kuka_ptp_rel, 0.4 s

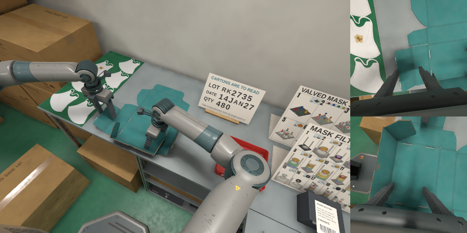R joints 89 24 -95 98 93 -71 -20, 594 -7 17, -1 24 -97, 100 5 0, 99. L joints 93 47 -94 104 93 -85 60, 598 253 55, 0 -5 -100, 5 -100 5, 71. Torso joints 650. Base. Camera 245 -236 750, 57 19 -80, 41 -91 7

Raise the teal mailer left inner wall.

R: PTP_REL {A1 0.01, A2 -0.05, A3 0.00, A4 -0.03, A5 0.01, A6 -0.02, A7 0.02}
R: GRIP(99.6)
L: PTP_REL {A1 0.64, A2 -2.69, A3 0.77, A4 -0.37, A5 0.57, A6 -1.15, A7 2.16}
L: GRIP(64.2)
SET_base({forward 0.0, left 0.0, turn_left -0.04})
